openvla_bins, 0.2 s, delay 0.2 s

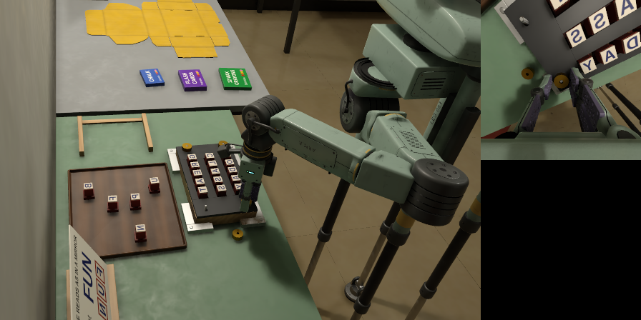R 16 94 1183, -13 76 63, 24 -60 77, 32. Base. Camera 879, 14 -76 -63

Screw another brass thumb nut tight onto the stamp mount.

129 128 128 140 59 72 67 128 128 128
